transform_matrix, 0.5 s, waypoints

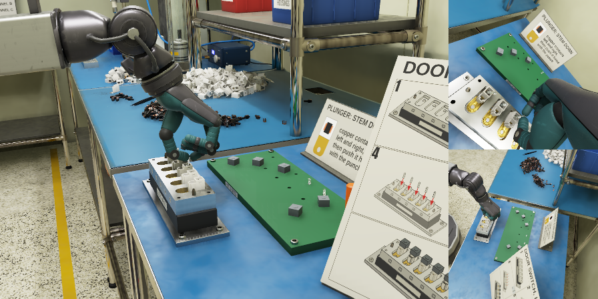R 695 -117 78, -20 -13 -97, 98 3 -20, 0, tips 17 39 103, 19 56 103, 7 35 83, -8 31 75, -18 31 68. Base. Camera 504 -839 368, 31 89 -34, 94 -34 -4
matrix: -0.051 0.979 -0.200 0.695 0.992 0.026 -0.125 -0.117 -0.117 -0.204 -0.972 0.078; gripper: 0.000; thumb: 0.017 0.039 0.103; index: 0.019 0.056 0.103; middle: 0.007 0.035 0.083; ring: -0.008 0.031 0.075; little: -0.018 0.031 0.068
base: 0.000 0.000 0.000

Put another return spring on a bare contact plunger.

matrix: -0.047 0.984 -0.174 0.696 0.987 0.018 -0.163 -0.119 -0.157 -0.179 -0.971 0.075; thumb: 0.017 0.041 0.102; index: 0.019 0.055 0.102; middle: 0.007 0.034 0.079; ring: -0.008 0.030 0.071; little: -0.017 0.031 0.065
